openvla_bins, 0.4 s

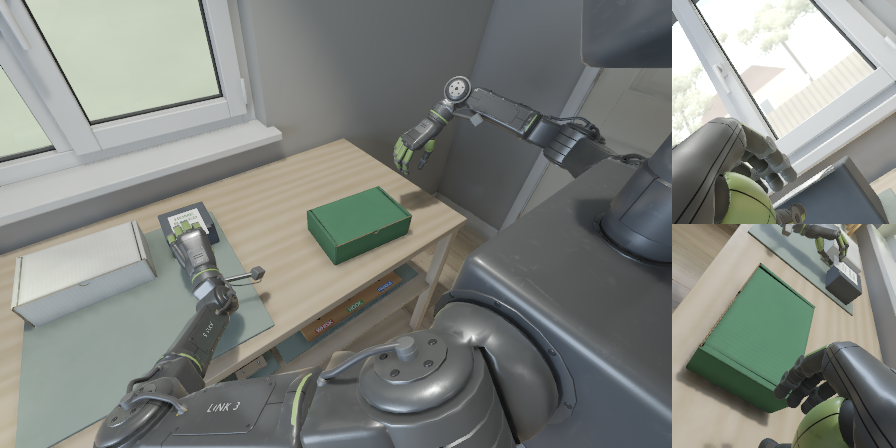R 224 -163 900, -3 71 70, -90 28 -33, 36, tips 15 21 124, 21 72 125, 4 73 125, -12 73 122, -27 76 109. L -349 32 776, -49 -18 85, 23 92 32, 19, tips 15 -31 124, 21 -64 126, 4 -64 125, -13 -65 121, -27 -68 109. Base. Camera 1425, 2 -73 -68

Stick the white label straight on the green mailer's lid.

128 128 128 128 128 128 96 128 128 128 128 128 128 128 128 128 128 128 128 128 128 128 127 128 128 128 128 128 23 128 123 128 128 133 128 128 132 128 128 132 128 128 132 128 128 128 128
